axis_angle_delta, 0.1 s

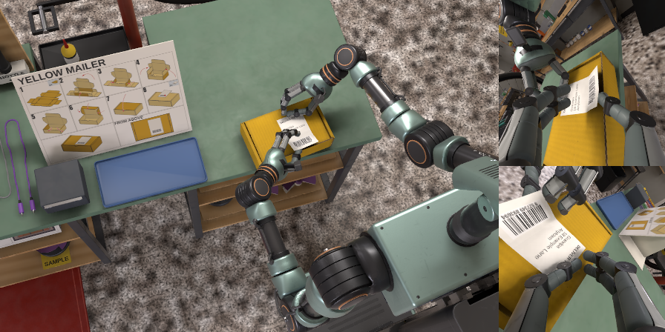R 585 63 925, -7 75 -66, 64 54 55, 1, tips 0 -9 144, 12 10 147, -12 10 147. L 486 91 938, 47 -77 -43, -70 -3 -71, 38, tips 0 31 146, 12 -25 146, -12 -24 147. Base. Camera -37 529 2583, 29 -17 -94, -41 -91 4

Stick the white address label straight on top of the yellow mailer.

right position: -0.8 0.2 -1.5; rotation: -0.15 0.97 0.17 1.3; gripper: 3.0; thumb: 0.0 -2.8 0.7; index: 0.0 0.0 0.0; middle: 0.0 0.0 0.0
left position: 0.7 -1.1 0.1; rotation: -0.48 -0.77 0.41 1.3; gripper: 2.4; thumb: 0.0 -1.5 -0.3; index: 0.0 0.0 0.0; middle: 0.0 0.0 0.0
base: 0.0 0.0 0.0
